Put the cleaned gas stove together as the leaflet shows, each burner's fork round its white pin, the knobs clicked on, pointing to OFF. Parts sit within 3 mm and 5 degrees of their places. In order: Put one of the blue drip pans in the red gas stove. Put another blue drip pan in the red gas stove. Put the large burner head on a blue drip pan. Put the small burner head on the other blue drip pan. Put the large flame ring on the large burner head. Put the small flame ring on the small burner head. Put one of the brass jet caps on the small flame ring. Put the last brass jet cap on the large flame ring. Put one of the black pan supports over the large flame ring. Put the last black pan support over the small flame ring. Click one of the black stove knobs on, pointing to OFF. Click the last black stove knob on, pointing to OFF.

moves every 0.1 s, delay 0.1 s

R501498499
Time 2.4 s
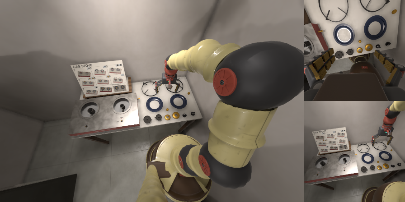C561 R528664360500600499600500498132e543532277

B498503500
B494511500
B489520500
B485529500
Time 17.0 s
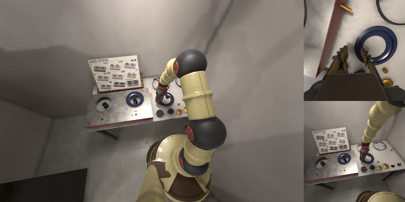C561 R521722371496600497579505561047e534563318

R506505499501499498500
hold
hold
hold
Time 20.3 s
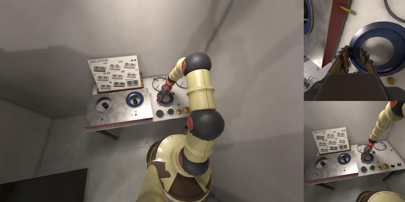C562 R520720373469592476572539557039e545573328

R451463491500501500500
R447468491500501500500
R443475491
R440482491501500500500
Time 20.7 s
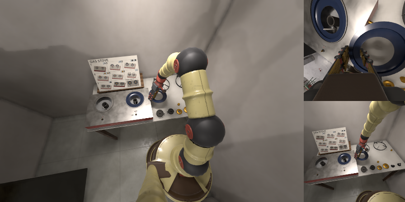C561 R499706369471593477573537557039e535562319

R438489490501501500500
R437491489
R437493489
R437493490501501500500
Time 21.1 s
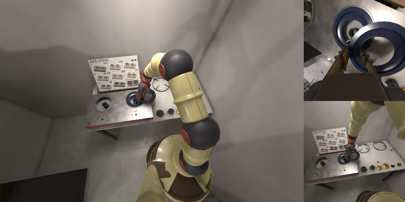C561 R472701365472593478574536557039e522560314

R437494489
R437496489
R437497489501501501500
R437498490
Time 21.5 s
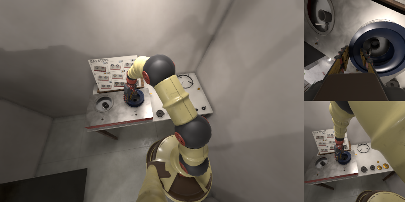C561 R444700361473594479575535556039e508563311

R437499490501501500500
R437500489
R437500489501501501500
R437500490501501501500
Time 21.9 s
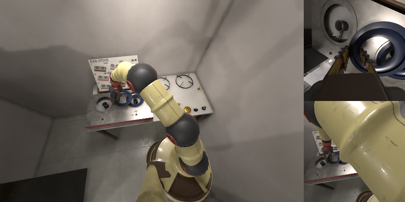C561 R417700357474594480576533556039e494569309

R438501490501501500500
R438502489501501500500
R440501490501501501500
R446500491501501501500
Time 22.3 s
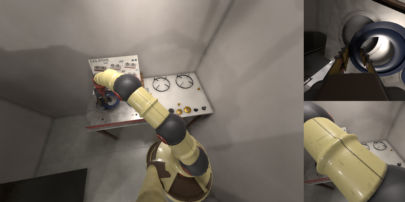C561 R389702352475595481577532555039e479580307

R460500493
R475500495501501501500
R489498498
R498497499
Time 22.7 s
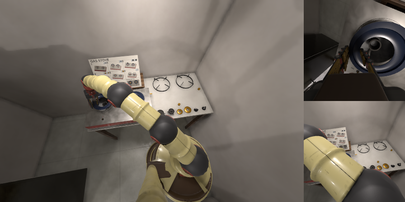C561 R374702350474595482578532554039e470591305

hold
hold
R500503501
R500507502499500500500
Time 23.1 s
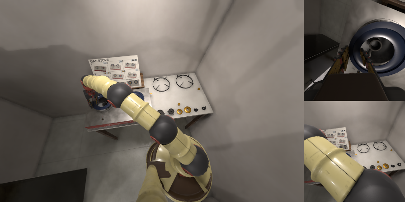C561 R373702350474595482578532554039e469591305

R500509503
R501509503
R501509501
R501509499
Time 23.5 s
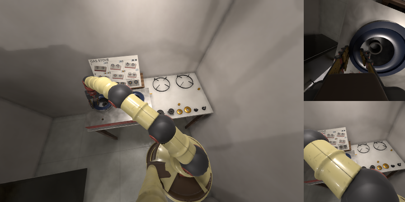C561 R373708352474595481578533554039e468596307

R501510498
R502511498
R502507499
R501503499
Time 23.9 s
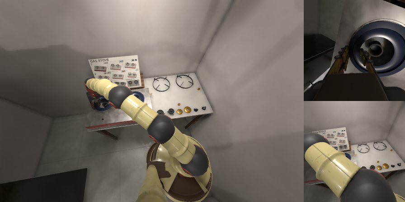C561 R373713352474595481578533554039e468599308

hold
hold
R501498499
hold
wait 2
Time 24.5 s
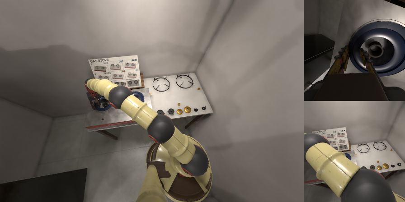C561 R373713352473594481578533554039e467600308

R502498498500500500510
hold
hold
hold
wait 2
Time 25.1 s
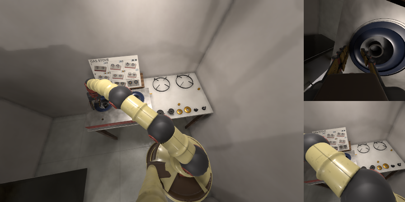C561 R373713352474595481578533554049e467600308

R501496499
R502492500
R506485500500499500537
R512476499500498500500
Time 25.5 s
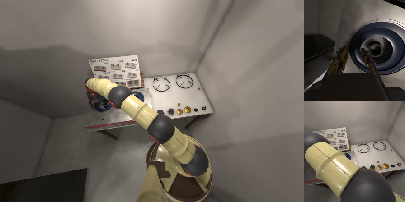C561 R373712352474595481578533554049e468599308

R523472498501497499500
R539475496502495498500
R553483494502492497500
R562491493502490496500
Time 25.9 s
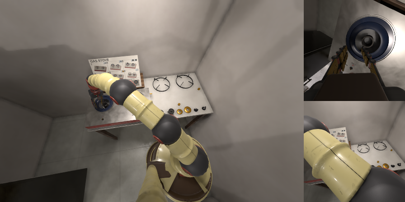C561 R386702351476595481575530559053e474587306

R566497494502490496500
R568500493503490496500
R568500493503489496500
R568499493503489496500
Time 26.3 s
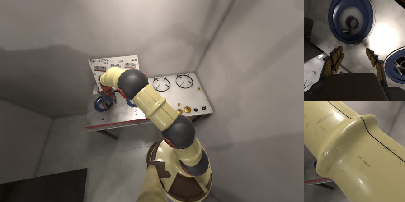C561 R414701348483597482566525571085e486571304

R568500493503489496500
R568500493504489496500
R569500493504490496500
R568500493504490496500
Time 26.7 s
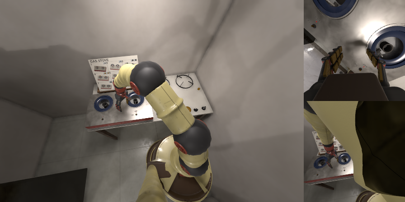C561 R443702346489598486554518582086e499560301

R568501493504489496500
R568503494504489496500
R568504494504490497500
R568505494504490497500
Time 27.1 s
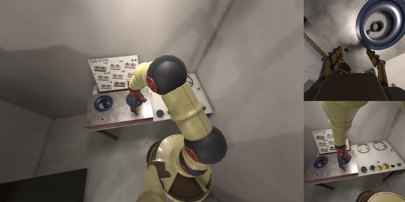C561 R472703344495599490541511591086e512552297

R568507494504490497500
R567509494504490497500
R565512494504490497500
R559518494504491498500
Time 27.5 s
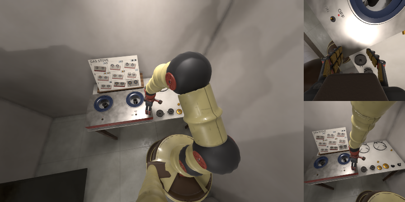C561 R500707341498600495527505596086e524548295

R549522495504493498500
R534520496503495498500
R520513498502497498500
R509506499
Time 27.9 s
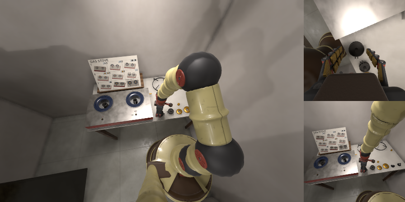C561 R518716339499600500517501598086e532551297

hold
hold
R502504501
R503510502500501500500
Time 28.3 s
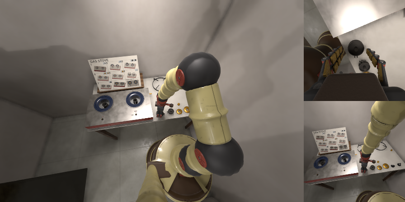C561 R519717339500600500517500599086e532552299

R503513503
R503514504500501500500
R502514501
R501512500501500500460
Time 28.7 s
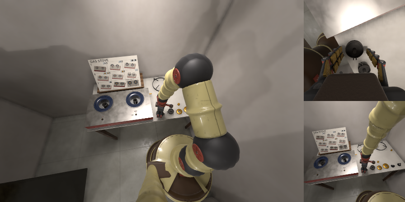C561 R520723341500600499518501598086e532556304

R501509499501500500460
R501506499500500500460
R501502499
R501499499500500500460
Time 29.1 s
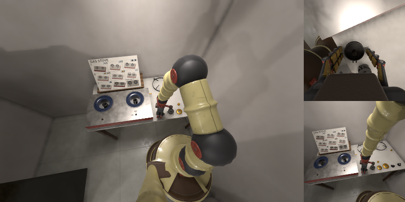C561 R520728341500600500518500598082e531559307

R501498499501500501460
R500498499501500501460
R500498499500500500490
R501498500500500500490
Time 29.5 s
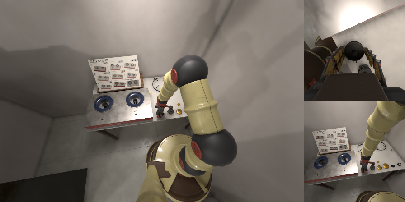C561 R520728341500600500518500598071e531560307

R501498500500500500490
hold
hold
hold
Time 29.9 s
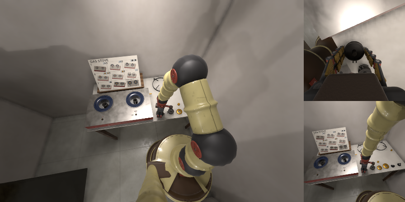C561 R520728341500600500518500598071e531560307

hold
R499491499
R497481499500501500500
R490465501500503500500
R483452501500505500500
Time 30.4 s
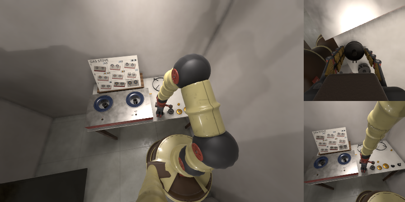C561 R519723340500600500520500598071e531557304

R474448503500507500500
R465453504499509500500
R453466508499512501500
R444478509499515501500
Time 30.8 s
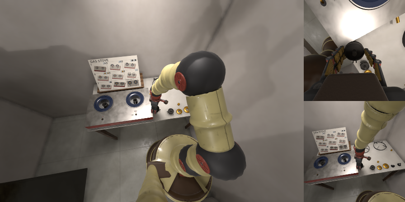C561 R506703343501600500531499595071e529546292

R438487509500516501500
R435489509500516501500
R435491508500517501500
R435493509500517502500
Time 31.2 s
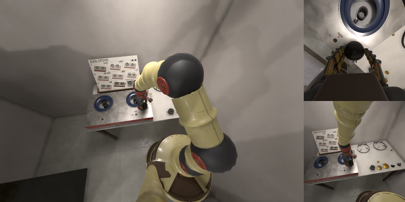C561 R479698347502600500553499585071e519547291

R435495509500517502500
R435496510501517502500
R435498509501517502500
R434499509500517502500
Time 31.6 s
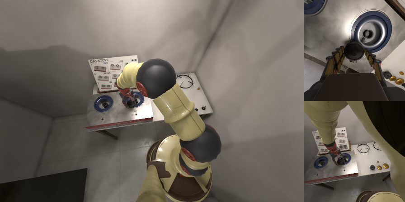C561 R451697351501600500573499568071e505554295

R434499509500517501500
R435499509500517501500
R435499509501517502500
R435500509501517502500
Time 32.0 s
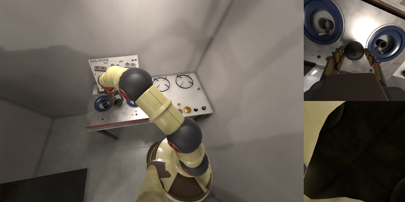C561 R423697356501600499588499547071e490565299

R435501508501517501500
R438504508500516501500
R447510507501514502500
R460516505501511502500
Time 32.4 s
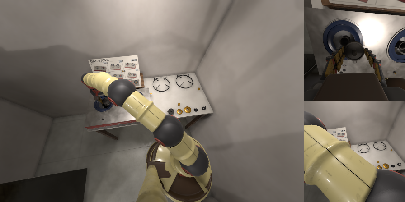C561 R396699360502600499597499524071e474582303

R477515502501506502500
R491511501501503502500
R499504500
hold
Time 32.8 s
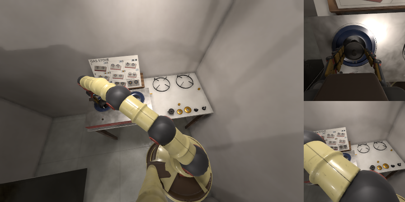C561 R387706361500600500599500516071e468595304

hold
hold
R501500498
R501501498
